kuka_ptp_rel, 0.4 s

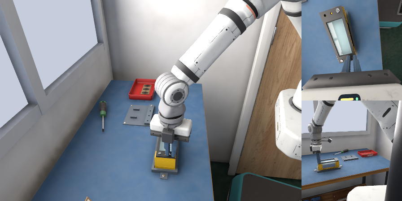R joints -44 42 93 0 46 128, 477 406 882, -1 -1 -100, -99 -12 1, 8. Torso joints 493. Camera 318 852 1371, 38 -76 -54, -90 -43 -3

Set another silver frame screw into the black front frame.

PTP_REL {A1 -0.10, A2 -0.01, A3 0.03, A4 -0.26, A5 0.02, A6 14.48}
GRIP(22.8)
